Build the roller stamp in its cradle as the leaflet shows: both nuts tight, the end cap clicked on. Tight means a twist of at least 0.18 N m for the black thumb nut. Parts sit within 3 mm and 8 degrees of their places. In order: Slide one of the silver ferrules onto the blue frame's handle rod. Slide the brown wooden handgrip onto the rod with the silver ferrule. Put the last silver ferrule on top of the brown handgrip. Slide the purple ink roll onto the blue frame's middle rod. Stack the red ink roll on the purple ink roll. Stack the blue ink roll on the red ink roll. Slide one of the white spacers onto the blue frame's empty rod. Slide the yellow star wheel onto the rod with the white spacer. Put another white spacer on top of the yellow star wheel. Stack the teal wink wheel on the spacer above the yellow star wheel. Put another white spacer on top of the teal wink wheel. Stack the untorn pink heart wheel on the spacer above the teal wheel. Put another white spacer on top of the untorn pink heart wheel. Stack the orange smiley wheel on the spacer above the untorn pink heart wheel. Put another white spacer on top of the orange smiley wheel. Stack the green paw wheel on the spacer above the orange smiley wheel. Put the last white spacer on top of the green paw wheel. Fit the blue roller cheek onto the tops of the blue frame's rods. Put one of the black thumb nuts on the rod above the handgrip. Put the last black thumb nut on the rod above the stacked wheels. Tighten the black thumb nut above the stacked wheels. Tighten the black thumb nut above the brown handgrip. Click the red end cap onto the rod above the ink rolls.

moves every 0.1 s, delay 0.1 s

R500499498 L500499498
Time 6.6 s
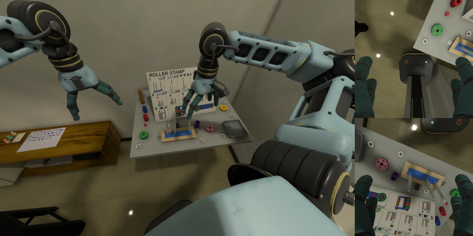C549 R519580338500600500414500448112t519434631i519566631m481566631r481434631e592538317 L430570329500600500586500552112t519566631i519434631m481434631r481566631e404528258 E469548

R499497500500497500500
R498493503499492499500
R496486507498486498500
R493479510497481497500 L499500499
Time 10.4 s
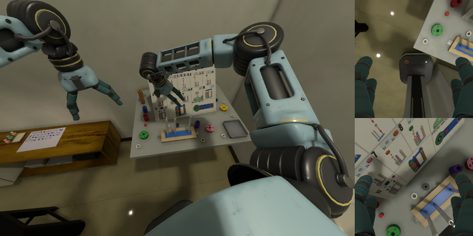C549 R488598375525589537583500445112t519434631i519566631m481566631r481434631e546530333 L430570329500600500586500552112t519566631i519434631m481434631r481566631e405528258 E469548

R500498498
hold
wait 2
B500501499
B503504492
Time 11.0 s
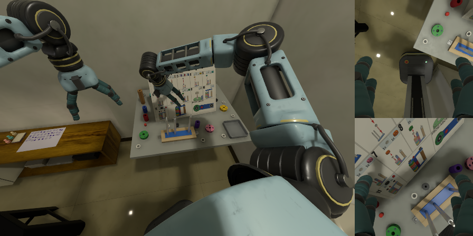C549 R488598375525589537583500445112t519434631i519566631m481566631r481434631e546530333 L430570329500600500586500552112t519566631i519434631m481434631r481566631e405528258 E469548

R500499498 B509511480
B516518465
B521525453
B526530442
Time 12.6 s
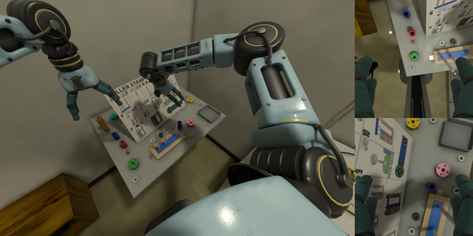C549 R488598375525589537583500445112t519434631i519566631m481566631r481434631e547530333 L431570329500600500586500552112t519566631i519434631m481434631r481566631e406528257 E469548

B502503484
B503506470
B504508457
B506511445
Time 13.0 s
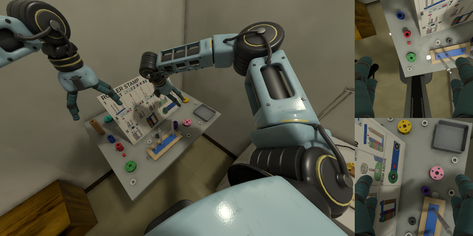C549 R488598375525589537583500445112t519434631i519566631m481566631r481434631e544530334 L430570329500600500586500552112t519566631i519434631m481434631r481566631e404528256 E469548

B507513435
B508514428
B509514425
B509515423
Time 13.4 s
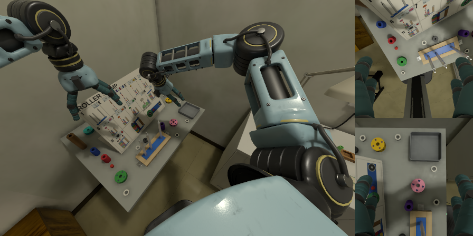C549 R488598375525589537583500445112t519434631i519566631m481566631r481434631e544530334 L430570329500600500586500552112t519566631i519434631m481434631r481566631e405528255 E469548

B509515424
B508514429
B507512436
B506510445
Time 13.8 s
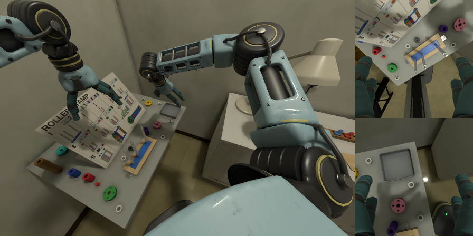C549 R488598375525589537583500445112t519434631i519566631m481566631r481434631e544530334 L430570329500600500586500552112t519566631i519434631m481434631r481566631e405528255 E469548

B505508456
B503506469
B502504483
hold
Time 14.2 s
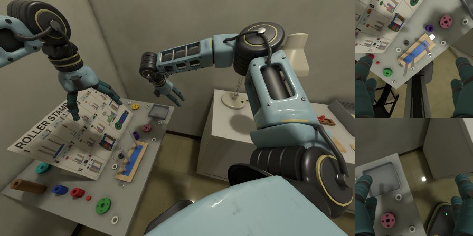C549 R488598375525590537583500445112t519434631i519566631m481566631r481434631e545530333 L430570329500600500586500552112t519566631i519434631m481434631r481566631e405528257 E469548

hold
hold
hold
E502500
E518501
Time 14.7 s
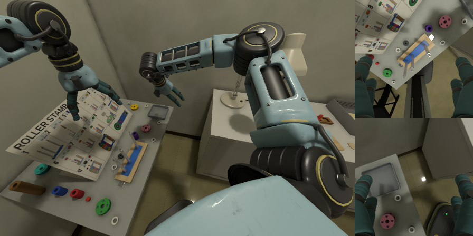C549 R488598375525589537583500445112t519434631i519566631m481566631r481434631e546530333 L430570329500600500586500552112t519566631i519434631m481434631r481566631e404528258 E469548

E548503
E581505
E607507
E616507
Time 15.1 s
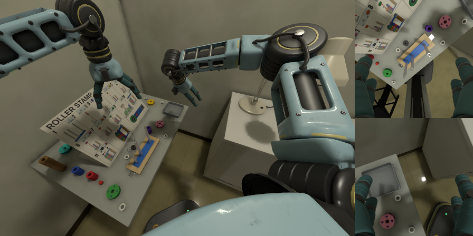C550 R518598374532589531570500428112t519434631i519566631m481566631r481434631e565530321 L451570341500600500595500533112t519566631i519434631m481434631r481566631e411528277 E481549

E605507
E577505
hold
hold
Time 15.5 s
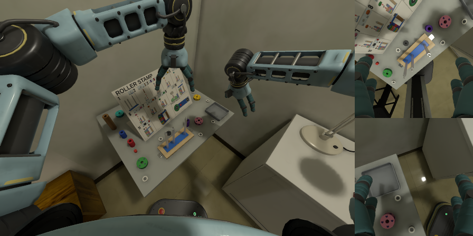C551 R572597354542589515535500406112t519434631i519566631m481566631r481434631e594529286 L498570350500600500600500491112t519566631i519434631m481434631r481566631e435527308 E505551

hold
hold
hold
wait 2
L484500503501499500500t500488500i500512500m500512500r500488500
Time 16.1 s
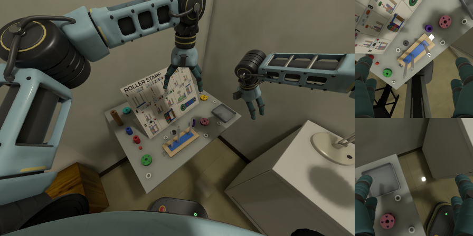C551 R577597351543589514531500405112t519434631i519566631m481566631r481434631e596529282 L503570350500600500599500487112t519566631i519434631m481434631r481566631e438527311 E507551

L468500508502497500500
L450500514503496499500t500489500i500511500m500511500r500489500
L439501517503495499500t500489499i500510499m500510499r500490499
L433501518504494500500t500489500i500511500m500511500r500489500
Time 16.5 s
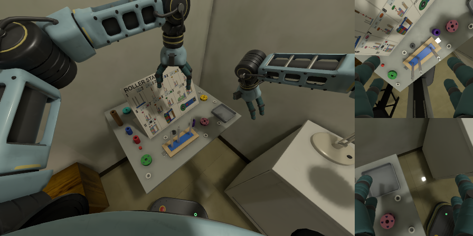C551 R577597351542590514531500405112t519434631i519566631m481566631r481434631e596529282 L492570354500600502600500491092t519554631i519446631m481446631r481554631e431528310 E507551

L431501519504494500500t500489500i500511500m500511500r500489500
L432500519504494500500t500488500i500512500m500512500r500488500
L432500519503495501500t500488500i500511500m500511500r500489500
L432499518503495501500t500490500i500511500m500511500r500489500e467504485
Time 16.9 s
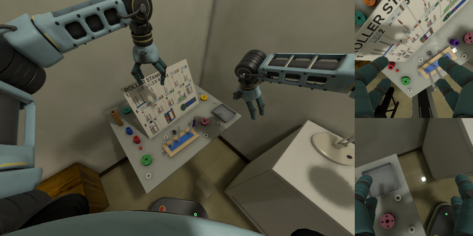C551 R577597351543589514531500405112t519434631i519566631m481566631r481434631e596529282 L469570361501600507600499497064t519539631i519458631m481458631r481542631e414530307 E507551

L432499517503495501500t500495500i500505500m500505500r500495500
L431499516504495501500t500497500i500505500m500505500r500495500
L431501515504495501500t500497499i500504499m500504499r500496499
L431502513503495501500t500490498i500514497m500514497r500486497
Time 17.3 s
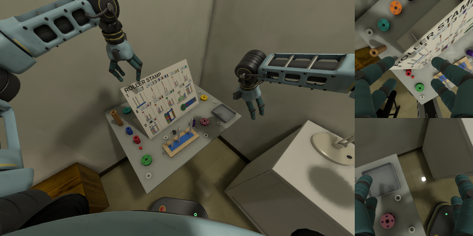C551 R577597351543589514531500405112t519434631i519566631m481566631r481434631e596529282 L445570368500599511600499503049t519532631i519466631m481466631r481534631e403532301 E507551

L431504511503495501500t500497499i500505499m500505499r500495499
L432507509503495501500t500502501i500499501m500499501r500501501
L434511506503496501500i500495501m500495501
L440522505503497501500i500496501m500496501r500504501
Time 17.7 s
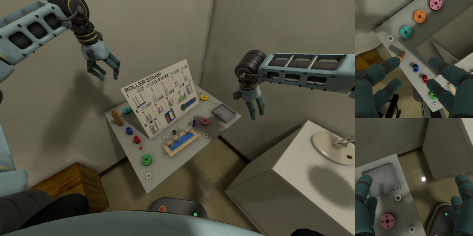C551 R577597351543589514531500405112t519434631i519566631m481566631r481434631e596529282 L421572372499599514600499509041t519529631i519472631m481472631r481528631e394535296 E507551

L448535505502497501500
L460549507e491516495
L469558509501498501500e495517499
L479563510e499519504
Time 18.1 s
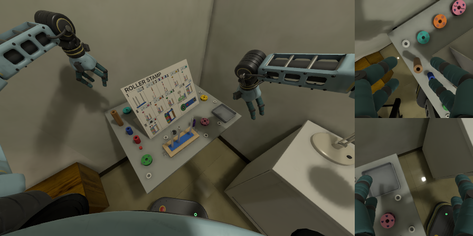C551 R577597351543589514531500405112t519434631i519566631m481566631r481434631e596529282 L404585375499599516599499512045t519531631i519469631m481469631r481531631e388541292 E507551

L484566511e502521505
L489567511e506521509
L492568511e510522513
L494568511502499500500e513522515
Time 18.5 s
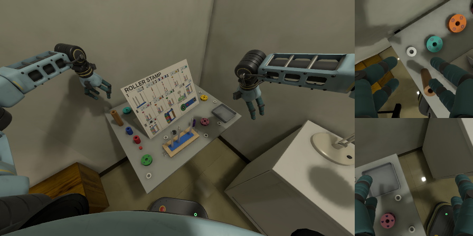C551 R577597351543589514531500405112t519434631i519566631m481566631r481434631e596529282 L398608379498599516599500513045t519531631i519469631m481469631r481531631e389547293 E507551

L496567512e518526518
L498558511
L500546508
L501528504
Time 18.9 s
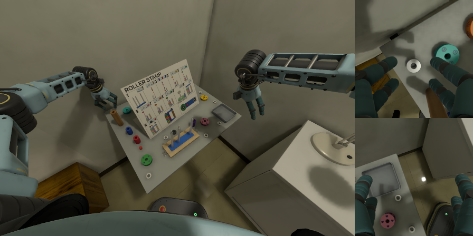C551 R577597351543589514531500405112t519434631i519566631m481566631r481434631e596529282 L396630383498599516599500514045t519531631i519469631m481469631r481531631e394555299 E507551

L502513501
hold
hold
hold
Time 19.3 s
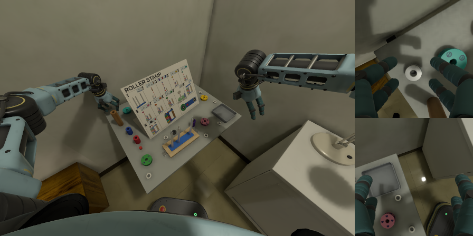C551 R577597351543589514531500405112t519434631i519566631m481566631r481434631e596529282 L396635384498598517599500514045t519531631i519469631m481469631r481531631e396559301 E507551

hold
hold
hold
L502498498
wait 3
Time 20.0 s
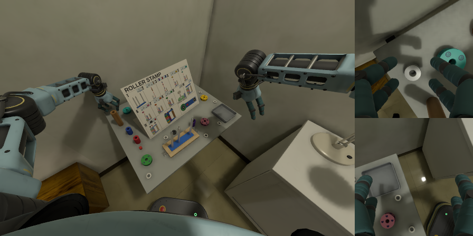C551 R577597351543589514531500405112t519434631i519566631m481566631r481434631e596529282 L396635384498598517599500514045t519531631i519469631m481469631r481531631e396559301 E507551

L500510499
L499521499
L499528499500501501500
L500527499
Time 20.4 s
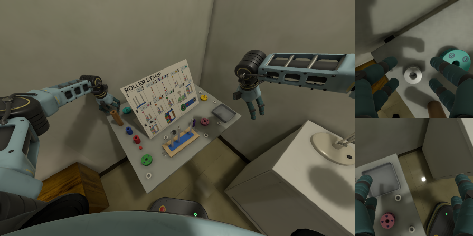C551 R577597351543589514531500405112t519434631i519566631m481566631r481434631e596529282 L396640384498599517599500514045t519531631i519469631m481469631r481531631e397560301 E507551

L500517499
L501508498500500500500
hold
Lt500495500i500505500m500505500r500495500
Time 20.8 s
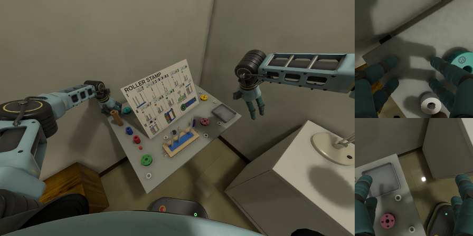C551 R577597351543589514531500405112t519434631i519566631m481566631r481434631e596529282 L396646384498599517599500513045t519531631i519469631m481469631r481531631e400564302 E507551

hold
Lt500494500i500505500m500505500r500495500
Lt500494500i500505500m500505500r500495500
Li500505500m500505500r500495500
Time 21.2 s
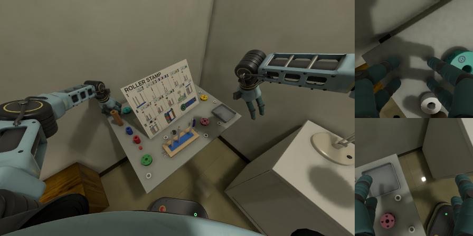C551 R577597351543589514531500405112t519434631i519566631m481566631r481434631e596529282 L396646384498599517599500513035t519525631i519474631m481473631r481527631e400564303 E507551

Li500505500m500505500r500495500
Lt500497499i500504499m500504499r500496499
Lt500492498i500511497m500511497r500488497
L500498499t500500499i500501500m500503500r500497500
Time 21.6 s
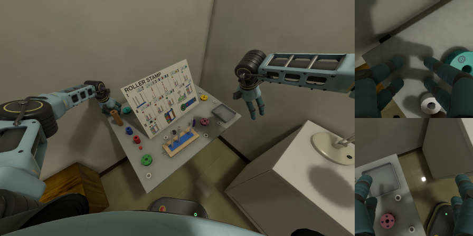C551 R577597351543589514531500405112t519434631i519566631m481566631r481434631e596529282 L396646384498599517599500513025t519520631i519479631m481477631r481523631e400564303 E507551

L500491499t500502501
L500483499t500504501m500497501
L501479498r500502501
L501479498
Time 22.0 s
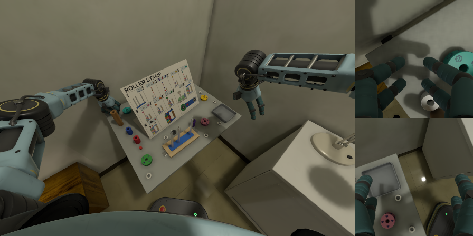C551 R577597351543589514531500405112t519434631i519566631m481566631r481434631e596529282 L396643384498599517599500513024t519521631i519480631m481480631r481520631e399563302 E507551

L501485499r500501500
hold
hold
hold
